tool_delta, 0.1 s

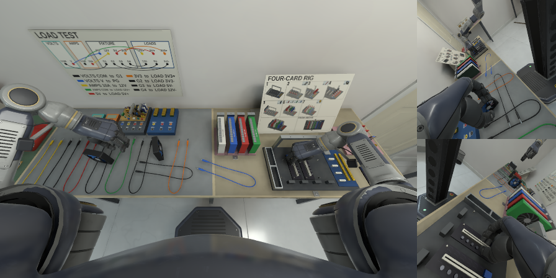R 406 618 266, 1 100 -2, -100 1 -4, 5, tips 15 36 125, 24 56 125, 7 56 125, -10 43 56, -22 42 50. L -328 439 245, 1 100 0, -100 1 0, 23, tips 15 -28 124, 24 -65 125, 6 -66 125, -10 -40 66, -21 -39 60. Base. Head 0 57. Camera 648, 0 84 54, 100 0 0

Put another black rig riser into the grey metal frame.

R500500498500500500504t500497500i500503500m500503500r500499500l501499500 L500500500500500500499t500501500i500500500m500501500r500500500l501500499 B500500500 E499500
